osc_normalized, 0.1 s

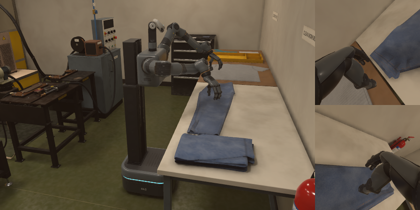R 528 -225 969, 0 1 -100, 77 -64 0, 62, tips 17 7 124, 27 86 125, 6 86 124, -16 87 121. L 494 540 966, 0 0 -100, -98 18 0, 62, tips 16 -7 124, 27 -86 125, 6 -86 124, -16 -86 121. Base. Camera 600 -1950 1590, -24 90 -37, 97 25 -2

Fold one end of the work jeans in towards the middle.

[-0.014, -0.090, -0.002, 0.005, 0.006, -0.092, -0.30, 0.000, 0.000, 0.000, 0.000, 0.000, 0.000, 0.000, 0.000, 0.000, 0.000, 0.000, 0.000, 0.000, 0.000, 0.000, 0.000, 0.000, 0.000, -0.30, 0.000, 0.000, 0.000, 0.000, 0.000, 0.000, 0.000, 0.000, 0.000, 0.000, 0.000, 0.000, 0.000, 0.000, 0.000]
